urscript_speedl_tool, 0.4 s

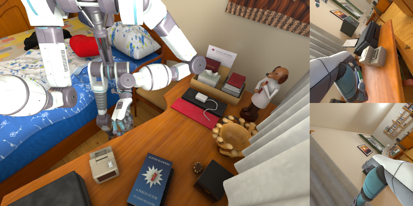R -400 250 74, 68 2 -73, -69 -31 -66, 119, tips 21 -14 152, 30 130 154, 6 130 155. L -116 717 449, 30 88 -36, 34 25 91, 25, tips 24 -28 133, 25 -90 135, 9 -56 78. Camera 833, 3 74 67, 100 -5 0

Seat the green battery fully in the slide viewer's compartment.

speedl(in_tool([0.000, 0.000, 0.000, 0.00, 0.00, 0.00]), a=5) # right
rq_move(0) # right
set_thumb([0.000, 0.000, 0.000]) # right
set_index([0.000, 0.000, 0.000]) # right
set_middle([0.000, 0.000, 0.000]) # right
speedl(in_tool([0.093, -0.200, -0.029, 0.17, 0.30, 1.09]), a=5) # left
rq_move(234) # left
set_thumb([0.000, 0.000, 0.000]) # left
set_index([0.000, 0.000, 0.000]) # left
set_middle([0.000, 0.000, 0.000]) # left
